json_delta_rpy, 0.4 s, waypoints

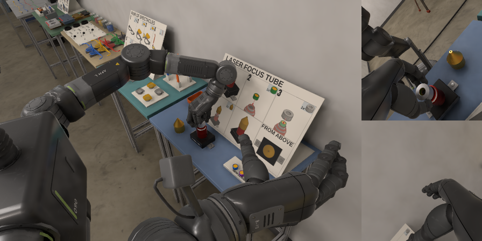R 469 -212 472, 59 79 -18, 80 -59 6, 96, tips 15 -12 123, 21 106 124, 4 106 125, -13 107 122, -28 104 102. L 476 282 101, 0 1 -100, 100 2 0, 30, tips 15 -24 125, 24 -67 126, 6 -69 126, -10 -40 66, -21 -39 59. Base. Camera 297 -415 756, 11 74 -66, 95 -27 -14

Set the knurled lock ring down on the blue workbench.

{"right": {"position": {"x": 0.3, "y": 0.5, "z": -0.1}, "rotation": {"roll": 0.0, "pitch": -0.1, "yaw": -0.1}, "thumb": {"thumb_x": -0.1, "thumb_y": 0.0, "thumb_z": 0.0}}, "left": {"position": {"x": 0.8, "y": 0.5, "z": -0.3}, "rotation": {"roll": -0.3, "pitch": 0.0, "yaw": 38.7}, "grip": 0.12, "thumb": {"thumb_x": 1.3, "thumb_y": -11.9, "thumb_z": -2.3}, "index": {"index_x": -0.9, "index_y": 5.4, "index_z": -2.0}, "middle": {"middle_x": 0.0, "middle_y": 7.2, "middle_z": -2.1}, "ring": {"ring_x": 0.0, "ring_y": 0.0, "ring_z": -3.0}, "little": {"little_x": 1.0, "little_y": 0.0, "little_z": -3.4}}}
